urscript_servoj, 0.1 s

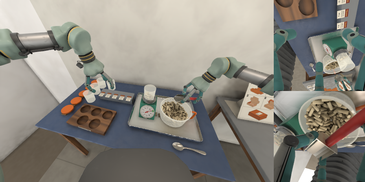R joints 99 59 -97 88 -91 89 -18, 534 -307 966, 7 43 -90, -95 -26 -20, 88, tips 0 -11 147, 67 41 145, -54 41 145. L joints 120 40 -107 98 -96 95 33, 514 183 1069, 10 -15 -98, 99 13 9, 96, tips 0 56 147, 48 -28 147, -49 -28 147. Torso joints 324. Base. Head 0 40. Camera 111 -1 1368, 76 0 -65, 0 -100 0
servoj([1.7193, 1.0247, -1.6906, 1.5275, -1.5936, 1.5580, -0.3149]) # right
rq_move(96) # right
set_thumb([0.000, -0.011, 0.147]) # right
set_index([0.067, 0.041, 0.145]) # right
set_middle([-0.054, 0.041, 0.145]) # right
servoj([2.1000, 0.7011, -1.8651, 1.7191, -1.6762, 1.6639, 0.5767]) # left
rq_move(83) # left
set_thumb([0.000, 0.056, 0.147]) # left
set_index([0.048, -0.028, 0.147]) # left
set_middle([-0.049, -0.028, 0.147]) # left
set_torso([0.324])
set_base([0.000, 0.000, 0.0000])
set_head([-0.0003, 0.6991])

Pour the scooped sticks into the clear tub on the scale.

rq_move(123) # right
set_thumb([0.000, 0.012, 0.133]) # right
set_index([0.066, 0.031, 0.146]) # right
set_middle([-0.048, 0.021, 0.147]) # right
rq_move(82) # left
set_thumb([0.000, 0.056, 0.146]) # left
set_index([0.049, -0.028, 0.147]) # left
set_base([0.000, 0.000, 0.0002])
set_head([0.0011, 0.6991])
